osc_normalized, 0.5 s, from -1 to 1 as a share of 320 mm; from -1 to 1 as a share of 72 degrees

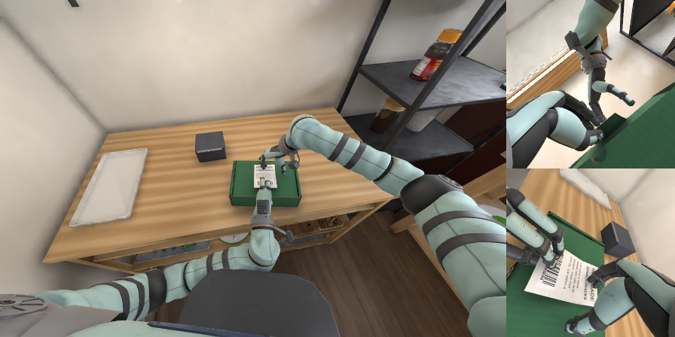R 498 -22 895, -6 -14 -99, 40 91 -15, 62, tips 13 1 105, 18 76 106, 3 75 105. L 424 2 898, 86 4 -50, -50 -10 -86, 5, tips 13 -31 103, 18 -48 104, 4 -49 104. Base. Head 6 46. Camera 127 7 1373, 61 7 -79, 10 -99 -1

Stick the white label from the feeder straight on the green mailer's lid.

[0.000, 0.000, 0.000, 0.000, 0.000, 0.000, -0.72, 0.000, 0.000, 0.000, 0.000, 0.004, -0.001, 0.000, 0.007, -0.001, -0.002, 0.000, 0.000, 0.000, 0.000, 0.000, 0.32, -0.001, 0.034, 0.003, 0.000, -0.015, 0.004, -0.003, -0.011, 0.002, 0.000, 0.000, 0.000, 0.000, 0.000]
